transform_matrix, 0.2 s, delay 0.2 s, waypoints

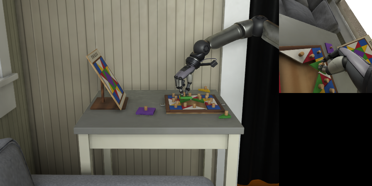R 531 -121 63, 0 0 -100, 72 69 0, 3, tips 13 27 104, 14 47 106, 6 38 53, -8 36 47. Base. Camera 363 1117 406, 27 -93 -27, -96 -27 -2
matrix: -0.691 0.723 0.001 0.531 0.723 0.691 0.002 -0.121 0.000 0.002 -1.000 0.063; gripper: 0.003; thumb: 0.013 0.027 0.104; index: 0.014 0.047 0.106; middle: 0.006 0.038 0.053; ring: -0.008 0.036 0.047
base: 0.000 0.000 0.000

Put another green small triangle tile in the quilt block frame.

matrix: -0.741 0.672 -0.003 0.525 0.672 0.741 0.009 -0.116 0.008 0.005 -1.000 0.043; gripper: 0.000; thumb: 0.014 0.036 0.102; index: 0.015 0.038 0.103; middle: 0.006 0.037 0.054; ring: -0.008 0.035 0.047
